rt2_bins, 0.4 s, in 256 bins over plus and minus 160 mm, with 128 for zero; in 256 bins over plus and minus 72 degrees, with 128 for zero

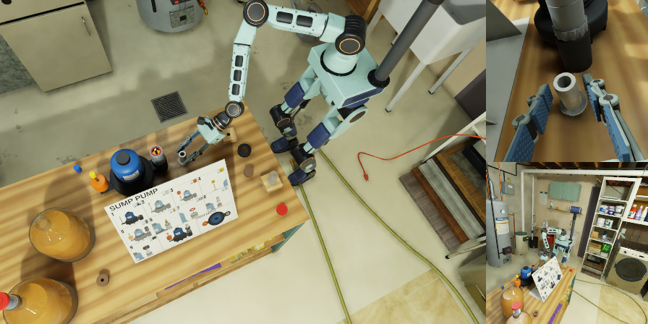R 728 63 57, 82 13 -56, 15 -99 0, 48. Base. Camera 862 679 1388, -23 -34 -91, -91 41 8

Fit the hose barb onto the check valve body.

0 128 128 127 128 128 128 241 128 128 128
